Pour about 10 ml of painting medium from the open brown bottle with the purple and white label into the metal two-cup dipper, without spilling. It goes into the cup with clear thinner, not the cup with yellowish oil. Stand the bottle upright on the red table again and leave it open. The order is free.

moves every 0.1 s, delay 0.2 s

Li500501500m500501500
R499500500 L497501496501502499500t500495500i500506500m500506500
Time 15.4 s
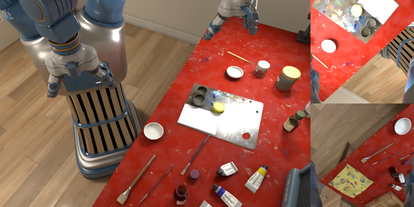C554 R459607339500600500596500529115t500428616i515570617m485570617e399522377 L561607394500600500404500471115t500572616i515429617m485429617e508516437

R497500499 L492504488502506498500t500488500i500512500m500512500
R493500498 L486508479503511496500t500488500i500511500m500511500
R489500497 L482512471504514494500t500490499i500511499m500511499
R486499496 L480514467505515494500t500490499i500511499m500511499
R484499495 L479514467506516494500t500498500i500502500m500502500
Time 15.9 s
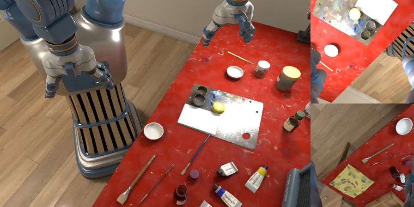C554 R456607339500600500596500529115t500428616i515570617m485570617e397521377 L556610386506600504401507486095t500560616i515442618m485442618e507517432

R483500494 L479515467505516494500t500487501i500509501m500509501
R481500494 L479515466505516494500t500496500i500503500m500503500
R480499494 L479516467505516493500t500493500i500506500m500506500
R480500494 L479517467505516493500t500484498i500514499m500514499
R481500495 L480517467505516494500t500501500i500500499m500500499
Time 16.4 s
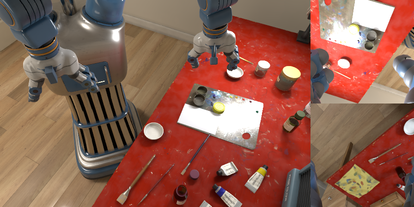C554 R446607335500600500596500529115t500428616i515570617m485570617e390520378 L544619367521597510403519518077t500550616i515451618m485451618e502520416

R482499495 L480517467505517494500i500497500m500497500
R484500495 L480518468505517494500t500508500
R487500496 L480518469505516494500
R490499497 L481518469505516494500
R493499498 L482518470505516494500
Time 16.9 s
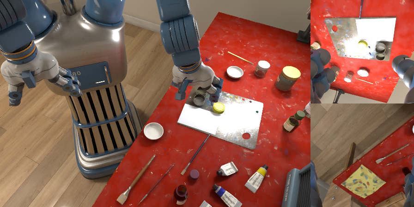C554 R437607333500600500596500528115t500428616i515570617m485570617e385519379 L532629349536593511417526549076t500550616i515451618m485451618e494528399

R496500499 L482518470505516494500
L483518471504516493500
L483518472504516493500
L484518473505516494500
L484518473505516494500
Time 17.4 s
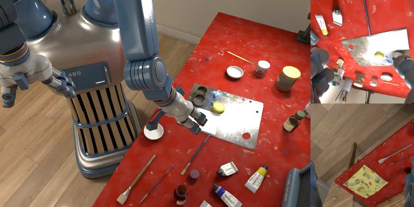C554 R435607332500600500596500528115t500428616i515570617m485570617e384518379 L522640332550587507439529574077t500551616i515451618m485451618e483540384

L485518474505516494500
L486517476505516494500
L487517477505516494500
L488517478505516494500
L489516479505517494500
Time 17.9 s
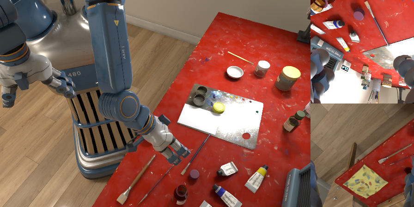C554 R435607332500600500596500528115t500428616i515570617m485570617e384518379 L514650318560580498468526591078t500551616i515451618m485451618e474553375

L490515480505517494500
L491514482504516494500
L492514484504516494500
L493514485505516493500
L495512487505516493500
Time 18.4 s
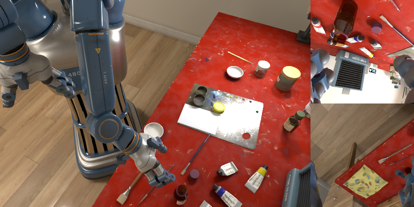C554 R435607332500600500596500528115t500428616i515570617m485570617e384518379 L509658308567573485501519598078t500551616i515451618m485451618e467565371

L496511488505516494500
L498511490505516494500
L499510492505516494500
L500508495505515495500
L501506497504512496500
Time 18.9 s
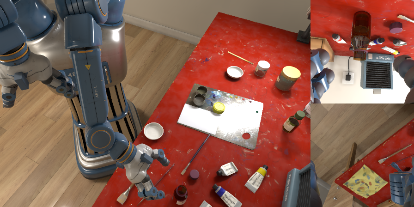C554 R435607332500600500596500528115t500428616i515570617m485570617e384518379 L507665301569567471533507594078t500551616i515451618m485451618e462572369

L501504498502509496500
L501502499501506498500
L501500500501503499500
hold
hold
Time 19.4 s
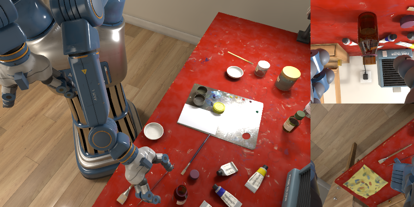C554 R435607332500600500596500528115t500428616i515570617m485570617e384518379 L507667300567564464547500588078t500551616i515451618m485451618e460574369

L505507501t500497500i500503500m500503500
L510514501t500495500i500505500m500505500
L515518499
L517519497t500495500i500505500m500505500
L518519495t500495500i500505500m500505500
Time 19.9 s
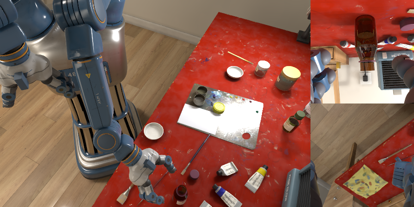C554 R435607332500600500596500528115t500428616i515570617m485570617e384518379 L511672300568564464547500588071t500547616i515454618m485454618e462579368

L518518493t500495500i500505500m500505500
L516516494t500495500i500505500m500505500
L513513495t500495500i500505500m500505500
L509509496t500495500i500505500m500505500
L506505497t500495500i500505500m500505500
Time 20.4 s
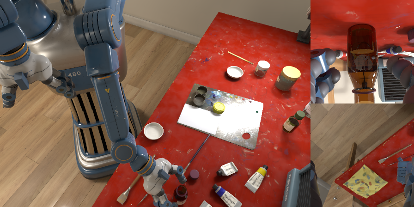C554 R435607332500600500596500528115t500428616i515570617m485570617e384518379 L520682296568564464547500588058t500541616i515460618m485460618e470591368

L503502498t500495500i500506500m500506500
Lt500494500i500506500m500506500
Lt500494500i500506500m500506500
Lt500494500i500506500m500506500
Lt500494500i500506500m500506500
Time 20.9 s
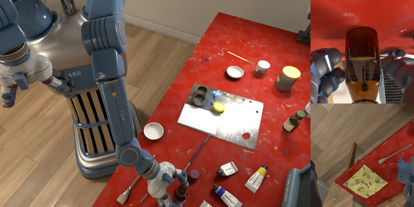C554 R435607332500600500596500528115t500428616i515570617m485570617e384518379 L522684295568564464547500588044t500534616i515467618m485467618e472594368

Lt500500499i500506500m500506500
Li500501500m500506500
Lt500493498i500505498m500504498
Lt500483493i500511495m500510495
Lt500476489i500517492m500515492
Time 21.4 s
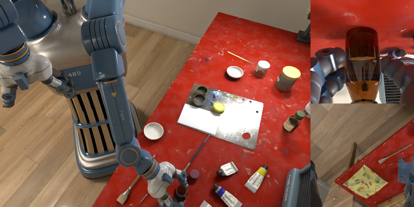C554 R435607332500600500596500528115t500428616i515570617m485570617e384518379 L522684295568564464547500588037t500532616i515471618m485473618e472594368

Lt500479489
Lt500480490
Li500518492
Lt500481491
hold
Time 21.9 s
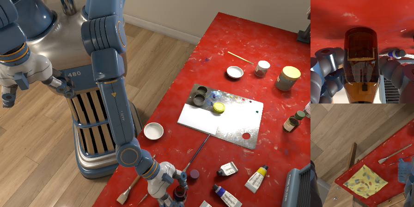C554 R435607332500600500596500528115t500428616i515570617m485570617e384518379 L522684295568564464547500588033t500528615i516471618m485473617e472594368

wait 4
L500488506500500501500
L501477512499500503500
L502471523498500508500t500480490i499519491m500517492e497449502
L503473534498500513500t500478488i499520490m500518491
L504479535498500514500
L504487532499500513500e505465508
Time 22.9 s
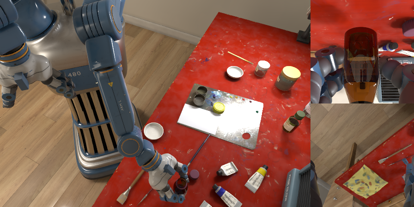C554 R435607332500600500596500528115t500428616i515570617m485570617e384518379 L523674303562569463547506588033t500528615i515471618m485473617e469574369

L504491533500499513500m501518491e537462514
L506493539499499515500e566459524
L506492544497500517500e576463535
L505492547497500518500
R499499501 L505494549498500517500
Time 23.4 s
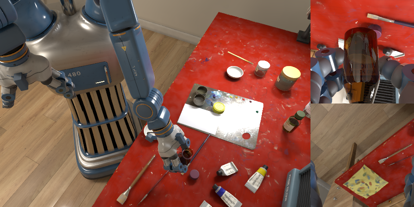C554 R435607332500600500596500528115t500428616i515570617m485570617e384519379 L525668323541583461543520588033t500528615i515471618m485473617e492553379

L506496550498500517500e571490557
L507499550497500517500e569499565
L508500550497500517500e560506568
L507502550497500517500e549510569
L506504550497500517500e539514568
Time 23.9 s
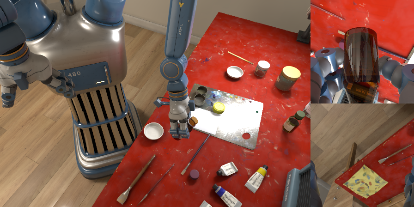C554 R435607332500600500596500528115t500428616i515570617m485570617e384518379 L529666350513590457533537587033t500528615i515471618m485473617e529548411

L506506549498501518500e530515564
L507508547498501518500
L506510543497500518500
L505512540497499517500e508512526
L505512535497499516500e506512515
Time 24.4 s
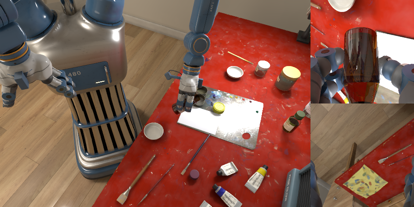C554 R435607332500600500596500528115t500428616i515570617m485570617e384518379 L532669376483587454520549585033t500528615i515471618m485473617e544555441

L503510526498500514500e505513507
L502509518499500512500e504512501
L501507512499500508500e503509497
L500504507499500505500
hold
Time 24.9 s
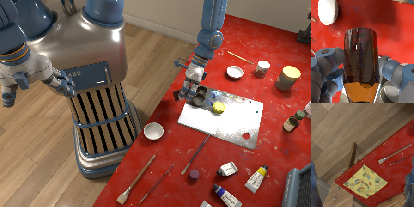C554 R435607332500600500596500528115t500428616i515570617m485570617e384518379 L534675391461578451505555583033t500528615i515471618m485473617e547561445

hold
hold
L503502500500500504500
L505505501499500508500
L505507500499501510500
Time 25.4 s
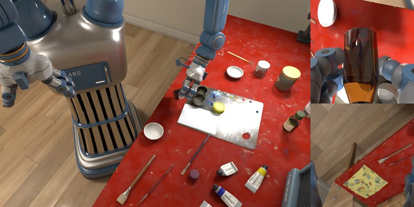C554 R435607332500600500596500528115t500428616i515570617m485570617e384518379 L535676392458576450503556583033t500528615i515471618m485473617e547563444

L505507500499500510500t500479489i499521489
L505506500498500511500t500478487i500520490m500518491
L504504501498500512500
L503501501498500511500
L502498500498500509500
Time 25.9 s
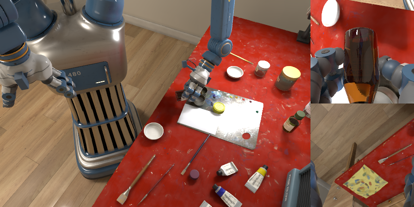C554 R435607332500600500596500528115t500428616i515570617m485570617e384518379 L538680392444565449492557582033t500528615i515471618m484473617e549574441

L500496500499500507500
L500496501500500505500
L500498501500500503500
hold
hold
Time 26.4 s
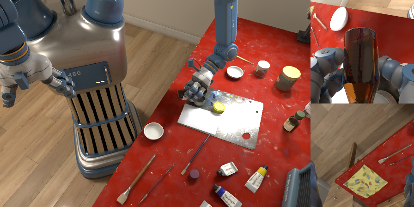C554 R435607332500600500596500528115t500428616i515570617m485570617e384518379 L538679392435555448484557581033t500528615i515471618m484473617e550578440

hold
hold
hold
hold
hold
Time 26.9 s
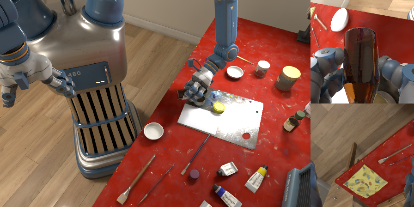C554 R435607332500600500596500528115t500428616i515570617m485570617e384518379 L538679392435555448483557581033t500528615i515471618m484473617e550578440

hold
hold
hold
hold
hold
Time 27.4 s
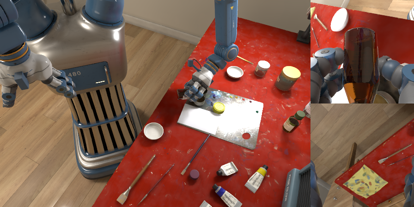C554 R435607332500600500596500528115t500428616i515570617m485570617e384518379 L538679392435555448483557581033t500528615i515471618m484473617e550578440

hold
hold
hold
hold
hold
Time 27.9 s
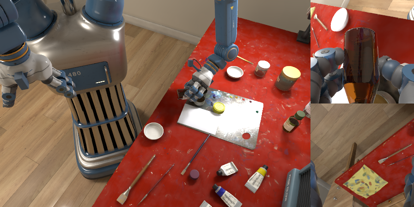C554 R435607332500600500596500528115t500428616i515570617m485570617e384518379 L538679392435555448483557581033t500528615i515471618m484473617e550578440

hold
hold
hold
L500500500500500499500
L499502500500500495500e498492495
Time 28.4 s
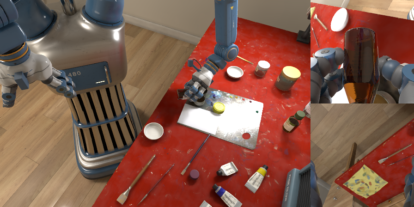C554 R435607332500600500596500528115t500428616i515570617m485570617e384518379 L538679392435555448483557581033t500528615i515471618m484473617e550578440

L498503500501500490500e497486493
L497501499502500486500
L497499500502500484500
L498495500502500483500
L499493500502500485500
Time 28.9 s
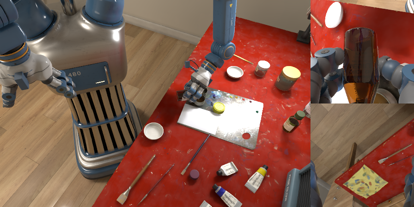C554 R435607332500600500596500528115t500428616i515570617m485570617e384518379 L537680392445566449493557582033t500528615i515471618m484473617e548570439

L499495501502500491500
hold
hold
hold
hold
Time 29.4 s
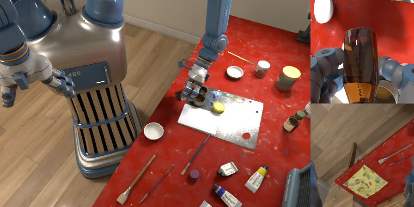C554 R435607332500600500596500528115t500428616i515570617m485570617e384518379 L537678392458576451503556583033t500528615i515471618m484473617e547563440

hold
hold
hold
hold
hold
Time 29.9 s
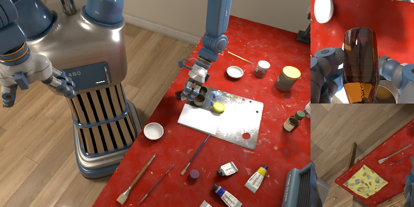C554 R435607332500600500596500528115t500428616i515570617m485570617e384518379 L537678392458576451503556583033t500528615i515471618m484473617e547563440

hold
hold
hold
hold
L499496494500500495500
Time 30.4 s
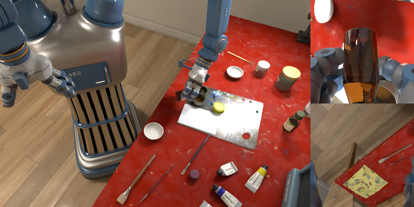C554 R435607332500600500596500528115t500428616i515570617m485570617e384518379 L537678392458576451503556583033t500528615i515471618m484473617e547563440

L498493486501500490500
L496490476502500486500
L495488467502500483500
L494487460503500482500
L494488456503500482500
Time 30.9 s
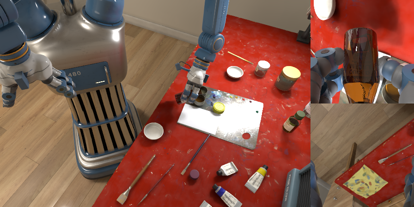C554 R435607332500600500596500528115t500428616i515570617m485570617e384518379 L536675384471583452512553584033t500528615i515471618m484473617e545558438

L494490452502500481500e500507485
L494491449502500481500e497509472
L494492446502500481500
L493494446502500482500
L493495446502499482500
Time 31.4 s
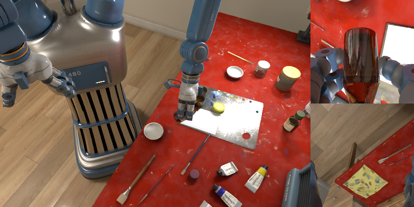C554 R435607332500600500596500528115t500428616i515570617m485570617e384518379 L532670358502590456530542586033t500528615i515471618m484473617e542560425

L493497447502499482500
L493500447502500482500
L494502447503500481500
L494504449503500481500
L494507452502500481500
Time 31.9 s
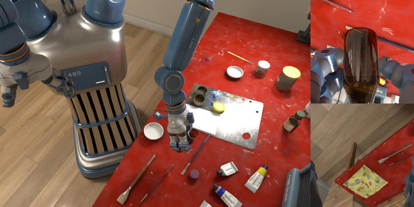C554 R435607332500600500596500528115t500428616i515570617m485570617e384518379 L527669328532586460541526587033t500528615i515471618m484473617e529568398

L495511454502500480500
L495515457502500481500
L496518465501500485500
L497519474501501489500
L499517483500501493500
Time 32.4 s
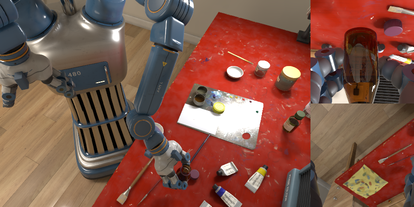C554 R435607332500600500596500528115t500428616i515570617m485570617e384518379 L523675303560571463546506588033t500528615i515471618m484473617e506587377

L500515490
L501510495500500499500
L501506498500500499500
hold
hold
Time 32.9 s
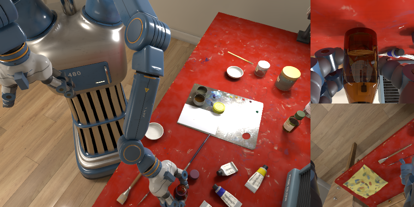C554 R435607332500600500596500528115t500428616i515570617m485570617e384518379 L523683296566566464547501588033t500528615i515471618m484473617e498598374

L500500501
hold
hold
hold
hold
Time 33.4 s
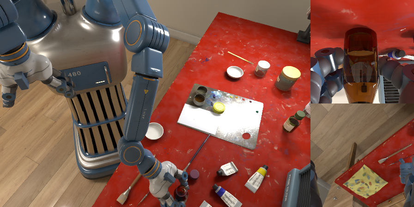C554 R435607332500600500596500528115t500428616i515570617m485570617e384518379 L523683296566565464547502588033t500528615i515471618m484473617e498598374

hold
hold
hold
hold
Lt500480489i500520491
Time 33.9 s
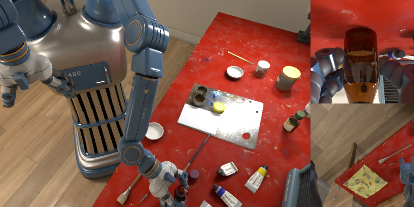C554 R435607332500600500596500528115t500428616i515570617m485570617e384518379 L523683296566566464547502588033t500528615i515471618m484473617e498598374

Lt500490496i500510497m500509497
Lt500501500i500501500m500501500
Li500499500m500499500
Lt500501500i500499500m500499500
Lt500501499i500498499m500498499
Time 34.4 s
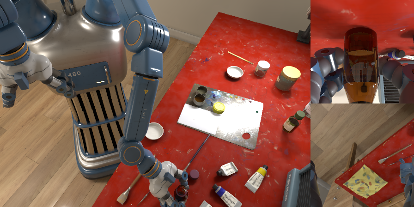C554 R435607332500600500596500528115t500428616i515570617m485570617e384518379 L523683296566566464547502588036t500530615i515470618m484472618e498598374

Lt500502499i500497499m500497499
Lt500510500i500491499m500490499
Lt500517501i500487500m500485500
Lt500519501i500484500m500482500
Lt500513501
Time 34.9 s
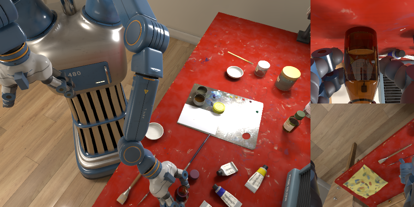C554 R435607332500600500596500528115t500428616i515570617m485570617e384518379 L523683296566565463547502588047t500535615i515465617m484466617e498598374

Lt500507500
Lm500496500
hold
hold
hold
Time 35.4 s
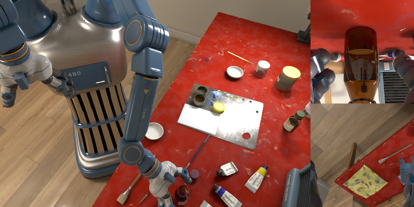C554 R435607332500600500596500528115t500428616i515570617m485570617e384518379 L523683296566566463547502588077t500551616i515452617m484451617e498598374

hold
L498498501
L496496502
L491491504
L485485508e505482501
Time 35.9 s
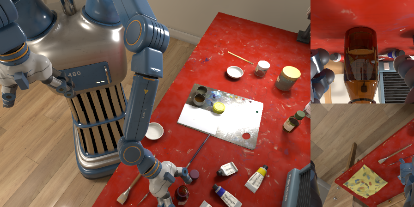C554 R435607332500600500596500528115t500428616i515570617m485570617e384518379 L522683296566566464547502588077t500551616i515451617m484451617e498597374

L481478511e506476501
Re501500500 L479473511e504472501
L479468510
L482465509
L487467507
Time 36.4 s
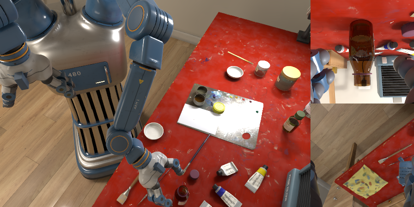C554 R435607332500600500596500528115t500428616i515570617m485570617e384518379 L513672301566565463547502588077t500551616i515451617m484451617e500584374

L492474505
L496484502
hold
L500499500
hold
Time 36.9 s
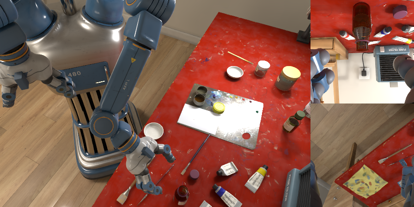C554 R435607332500600500596500528115t500428616i515570617m485570617e384518379 L508659304566566463547502588077t500551616i515451617m484451617e500574376

hold
hold
hold
hold
hold
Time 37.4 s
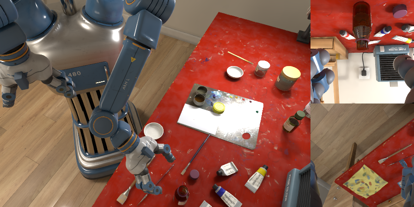C554 R435607332500600500596500528115t500428616i515570617m485570617e384518379 L508659303566566463547502588077t500551616i515451617m484451617e500574376

hold
hold
hold
hold
hold
